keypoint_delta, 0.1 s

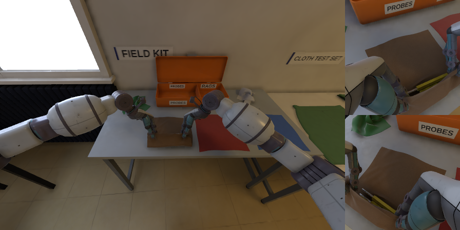R 65 571 419, -37 72 -59, -21 55 81, 0, tips 21 47 155, 31 61 154, 6 61 155. L -108 572 414, 36 72 -59, -21 -56 -80, 0, tips 21 -51 154, 31 -66 156, 6 -62 154. Base. Head 0 45. Camera 1448, 0 71 71, 100 0 0

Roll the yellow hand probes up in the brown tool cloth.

R500508510501489488499496493t502523492i498487495m500494497 L500508510500489491500491489t502481493i498515494m500504498 B500500500
